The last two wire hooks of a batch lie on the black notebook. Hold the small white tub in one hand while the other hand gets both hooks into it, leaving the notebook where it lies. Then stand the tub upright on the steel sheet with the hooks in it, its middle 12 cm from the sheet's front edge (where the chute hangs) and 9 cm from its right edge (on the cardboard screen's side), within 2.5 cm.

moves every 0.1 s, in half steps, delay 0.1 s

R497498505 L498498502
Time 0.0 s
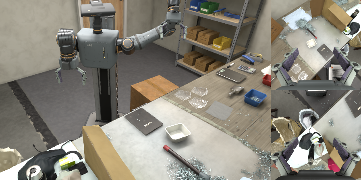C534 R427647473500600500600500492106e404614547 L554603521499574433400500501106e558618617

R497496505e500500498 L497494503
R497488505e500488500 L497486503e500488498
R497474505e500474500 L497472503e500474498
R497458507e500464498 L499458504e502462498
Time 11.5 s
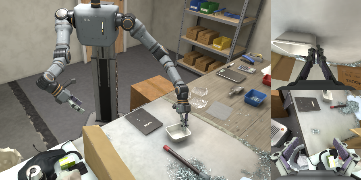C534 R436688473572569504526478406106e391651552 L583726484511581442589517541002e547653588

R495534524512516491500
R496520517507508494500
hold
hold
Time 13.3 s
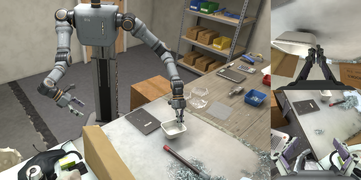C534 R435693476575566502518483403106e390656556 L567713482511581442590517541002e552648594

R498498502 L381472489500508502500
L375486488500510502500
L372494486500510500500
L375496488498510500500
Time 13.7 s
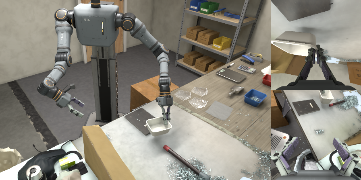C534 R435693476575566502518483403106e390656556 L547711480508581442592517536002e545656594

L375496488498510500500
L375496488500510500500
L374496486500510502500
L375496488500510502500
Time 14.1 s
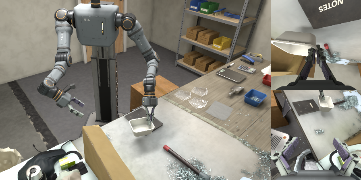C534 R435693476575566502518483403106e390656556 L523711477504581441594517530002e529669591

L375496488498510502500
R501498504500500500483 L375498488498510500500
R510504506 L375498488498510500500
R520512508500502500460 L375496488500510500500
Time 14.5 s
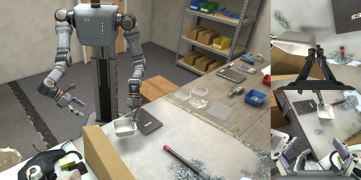C534 R436693476575566502518483403098e391656557 L500711474500580440596517524002e507677588

R535520509500502500460 L379496489500510502500
R541526510500500500460 L389496489500508502500
R539524510500500500468 L415498494498506502500
R530516508 L440496495498506500500
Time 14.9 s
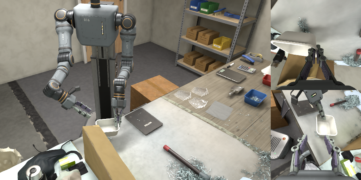C534 R443698478575566502518483403040e395656558 L477711471497580441597518519002e487678586

R516508507 L469498500
L488498503
hold
hold
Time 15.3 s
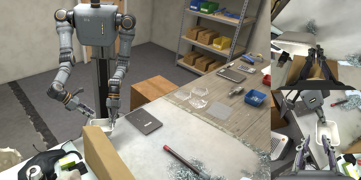C534 R445699478575566502517483403040e396657558 L475711471496580440597518517002e483677585

hold
hold
L500500502
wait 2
L500498502
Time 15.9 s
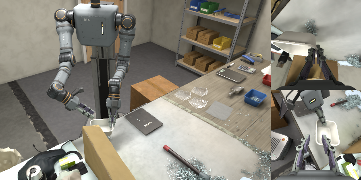C534 R445699478575566502517483403040e396657558 L475711471496580441597518517002e483677585

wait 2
R513512501498500498497
R524526499
R535542499
R536550496500500500488
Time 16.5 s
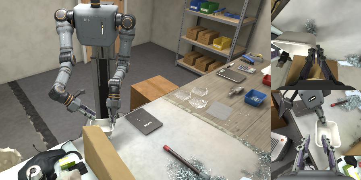C534 R449704477576565502518482403037e397655557 L475711471496580440597518517002e483677585

R533548499
R524538499
R513522501
hold
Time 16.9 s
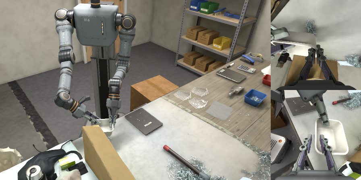C534 R454712476576565502518483403026e398649552 L475711471496580441597518517002e483677585

hold
R499496504500500500474
hold
hold
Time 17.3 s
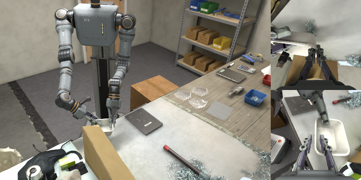C534 R454712476576565502518483403022e398648551 L475711471496580440597518517002e483677585

hold
hold
hold
hold
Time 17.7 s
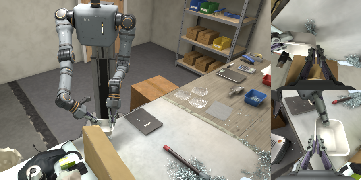C534 R454712476576565502518483403002e398648551 L475711471496580440597518517002e483677586

hold
hold
hold
R497496507
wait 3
L500498500500498500520
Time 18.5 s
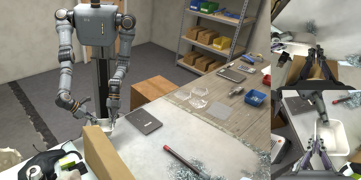C534 R454712477576565502517483403002e398649552 L475711471496580440597518517002e483677586

hold
hold
hold
R499496504498500500500
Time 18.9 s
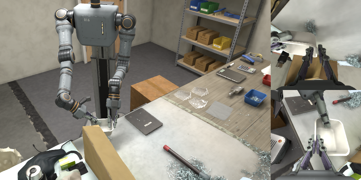C534 R454712477576565502518483403002e398649552 L475711471496580441597518518026e483677585

hold
L501494504
L501482512
L503464522
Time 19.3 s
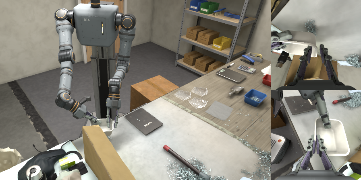C534 R454712477575566502518482403002e398649553 L475710471496580440597518518026e483677586

L506438536502504498500
R499496504 L508422547501510496497
L513442542503520493500
L517478531504532489500
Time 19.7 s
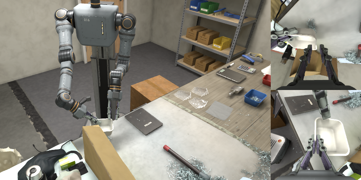C534 R454712477576566502518482403002e398649552 L477699479494581441598516512023e484678590

L519504521505538487500
L520512518505540487500
L518512519505540487500
L518512519505542485496
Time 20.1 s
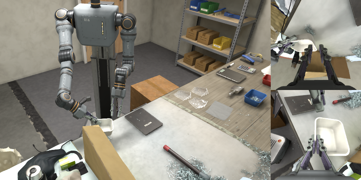C534 R454712477575566502518482403002e398649552 L480700482487583446599507487023e495679590

L518512519505542485500
L518512517505540487500
L518512517505540487500
L518512517503540487497
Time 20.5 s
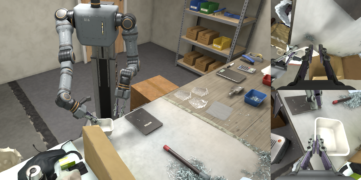C534 R454712477575566502518482403002e398649552 L484703486481587455591498458018e504677589

L518512519503540487500
L518512519505540487500
L518512519505540487500
L518512519505540487497
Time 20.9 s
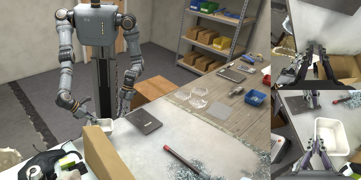C534 R454712477575566502518482403002e398649552 L488706489477590463576492435015e511676588

L518514519505540485500
L518512519503540485500
L518512519503540487500
L518512519505540487497
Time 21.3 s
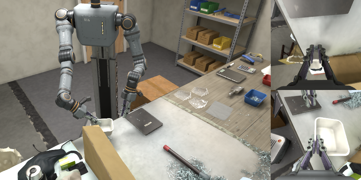C534 R454712477575566502518482403002e398649552 L491709492477593470557488419013e515674587

L518512517505540487500
L518512517505540485500
L520512518503540485500
L520512518503540485500
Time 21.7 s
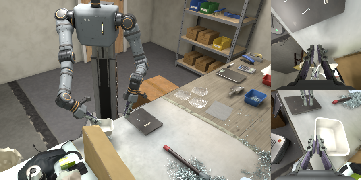C534 R454712477575566502518482403002e398649552 L496712495479596480529487405010e517673586

L520512518505540487500
L518512519505540487503
L518512519505540485503
L518512517505540485497
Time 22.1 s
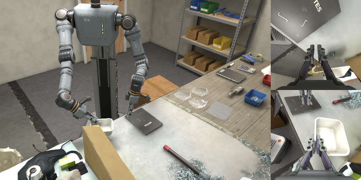C534 R454712477575566502518482403002e398649552 L499715498483598488505488401010e517673585

L518512517505540487500
L520512518503540487493
L520512518503540485500
L520512518503538485495
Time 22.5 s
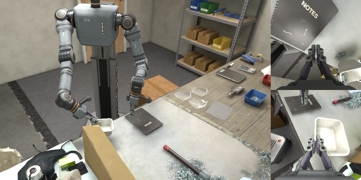C534 R454712477575566502518482403002e398649552 L504718501491599495474493404000e517673584

L518512517505538487500
L520512518505538487500
L523520520504532489500
L525528523502522491500
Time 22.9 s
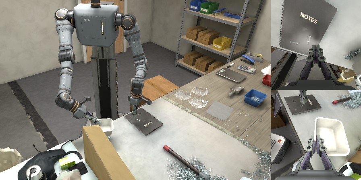C534 R454712477575566502518482403002e398649552 L507720504497600499454498411000e516673585

L527532523501512494500
L523528522
L513518514
hold
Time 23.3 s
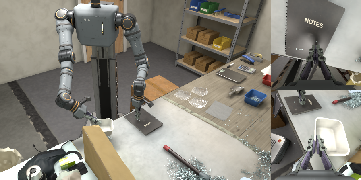C534 R454712477575566502518482403002e398649552 L512727507500600499449499414000e518673589

L500498502
L498496502500500500500
hold
L500500500
L504502499
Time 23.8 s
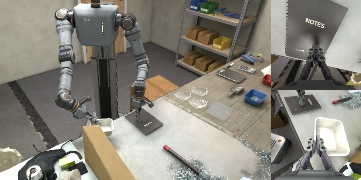C534 R454712477575566502518482403002e398649552 L512727507500600500449499414000e519673589

L508504498
L508506498
L504506499
L500508502
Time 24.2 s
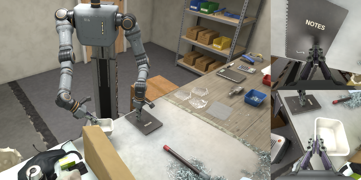C534 R454712477575566502518482403002e398649552 L514728507500600500449499414000e519673588

L498508502
L498510502
L498498502
hold
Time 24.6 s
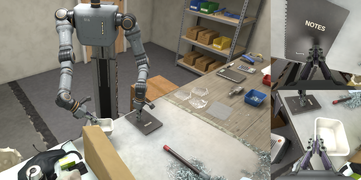C534 R454712477575566502518482403002e398649552 L514729507500600499449499414000e519673588

hold
hold
hold
hold
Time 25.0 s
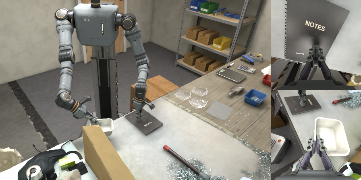C534 R454712477575566502518482403002e398649552 L514729507500600499449499414000e519673588

hold
L498500502502500500500
hold
L498502502
hold
